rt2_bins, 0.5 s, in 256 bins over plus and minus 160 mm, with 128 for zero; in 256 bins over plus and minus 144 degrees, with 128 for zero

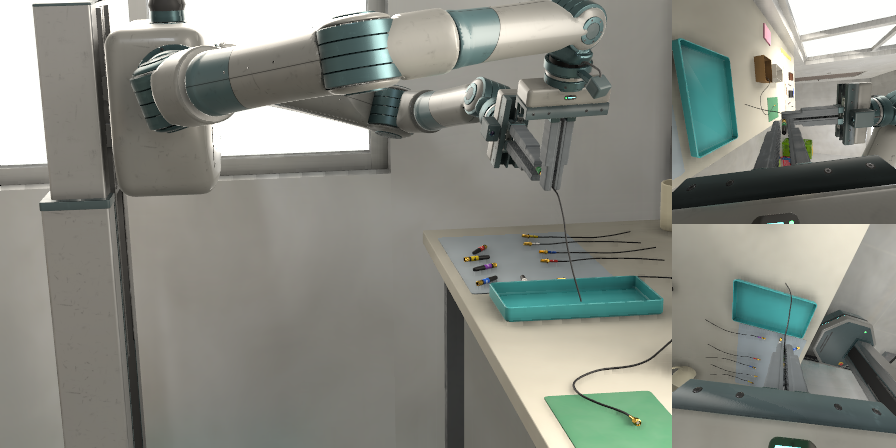R 661 -369 210, -3 30 -95, -99 -13 0, 3. L 654 -315 220, 11 -95 -29, 10 -28 95, 14. Camera 232 -1939 563, 6 97 -25, 100 -7 -3

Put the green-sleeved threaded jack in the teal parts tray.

0 128 128 128 128 128 128 255 128 130 129 138 93 113 228
